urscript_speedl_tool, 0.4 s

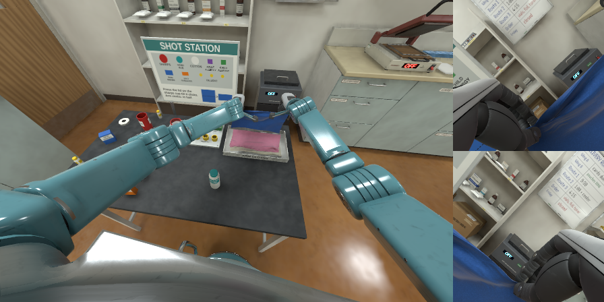R 253 430 585, 6 91 42, 13 -42 90, 0, tips 16 36 124, 21 50 125, 4 46 125. L 61 451 611, 6 91 42, -13 42 -90, 2, tips 16 -43 122, 21 -58 125, 5 -62 124. Base. Camera 609, 0 78 63, 100 0 0

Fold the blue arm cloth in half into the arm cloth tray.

speedl(in_tool([0.002, -0.038, 0.030, 0.02, 0.00, 0.00]), a=5) # right
rq_move(255) # right
set_thumb([0.000, 0.000, 0.000]) # right
set_index([0.000, 0.000, 0.000]) # right
set_middle([0.000, 0.000, 0.000]) # right
speedl(in_tool([0.001, 0.028, 0.056, -0.02, 0.00, 0.00]), a=5) # left
rq_move(255) # left
set_thumb([0.000, 0.000, 0.000]) # left
set_index([0.000, 0.000, 0.000]) # left
set_middle([0.000, 0.000, 0.000]) # left
set_base([0.000, 0.000, 0.000])
